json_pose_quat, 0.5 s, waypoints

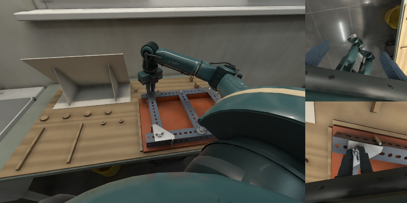R 483 -354 94, -1 0 -100, -11 -99 0, 15. L 278 366 289, 1 0 -100, 62 -78 1, 110. Base. Head -39 43. Camera 94 -52 481, 57 -46 -68, -63 -78 0
{"right": {"position": [0.483, -0.354, 0.094], "rotation": [0.000, 0.999, -0.053, -0.003], "gripper": 0.015}, "left": {"position": [0.278, 0.366, 0.289], "rotation": [0.002, 0.944, 0.329, 0.004], "gripper": 0.110}, "base": [0.000, 0.000, 0.000], "head": [-0.680, 0.750]}

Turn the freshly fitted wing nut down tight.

{"right": {"position": [0.483, -0.354, 0.093], "rotation": [-0.002, 0.813, -0.582, -0.001], "gripper": 0.037}}
